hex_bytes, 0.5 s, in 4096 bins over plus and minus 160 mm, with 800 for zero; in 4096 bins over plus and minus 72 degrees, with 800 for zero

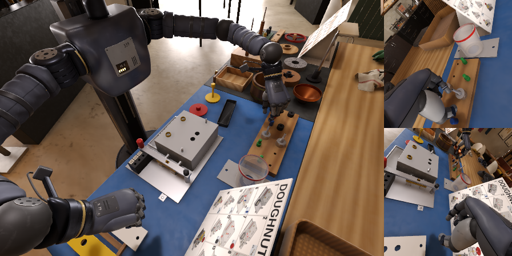R -174 457 133, 0 100 0, 84 0 54, 18, tips 15 24 124, 15 70 125, 6 44 74, -10 40 66, -21 38 59. L 269 504 502, 3 100 0, -19 0 98, 16, tips 15 -25 124, 15 -68 125, 7 -44 74, -10 -40 66, -22 -39 60. Base. Camera 625, -4 75 66, 100 5 0

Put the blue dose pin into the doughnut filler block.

800800800800800800CE080080080080080080080080080080080080080080080059C9029A780382B7FED56800800800800800800800800800800800800800800800800800800
